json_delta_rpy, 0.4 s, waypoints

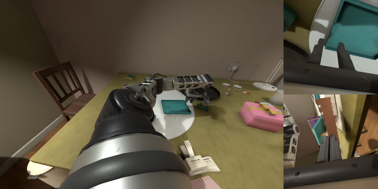R 242 71 84, 0 95 -30, 0 -30 -95, 1. L 491 553 59, 5 37 -93, -99 15 1, 30. Base. Head 79 33. Camera 57 87 472, 16 82 -55, 98 -19 0

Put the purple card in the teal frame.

{"right": {"position": {"x": -0.2, "y": 0.1, "z": 0.1}, "rotation": {"roll": 0.0, "pitch": -0.1, "yaw": 0.0}, "grip": 0.00}, "left": {"position": {"x": -63.2, "y": 48.1, "z": 35.8}, "rotation": {"roll": -3.5, "pitch": 1.1, "yaw": 14.9}}, "base": {"forward": -0.1, "left": 0.0, "turn_left": 0.0}}
